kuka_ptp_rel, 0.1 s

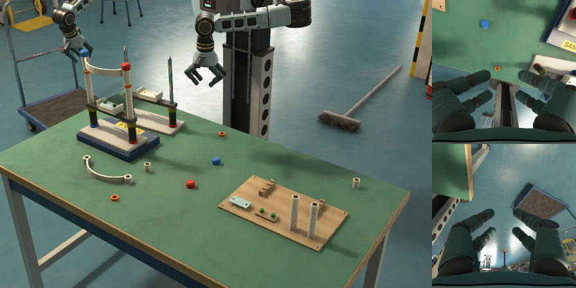R joints 95 61 -119 68 97 -91 78, 433 -495 908, -37 -10 -92, 29 -96 -1, 29, tips 18 -23 131, 19 23 131, -19 23 131, -19 -22 131. L joints 99 50 -102 105 -86 83 -18, 469 197 986, 1 0 -100, 30 -95 0, 36, tips 19 27 111, 19 -26 110, -19 -26 111, -19 26 111. Torso joints 726. Base. Camera 1811 1225 1787, -69 -50 -52, -59 81 0

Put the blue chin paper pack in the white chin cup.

R: GRIP(29.6)
L: PTP_REL {A1 -1.27, A2 2.62, A3 -1.03, A4 -1.08, A5 -1.12, A6 -1.65, A7 2.45}
L: GRIP(36.6)
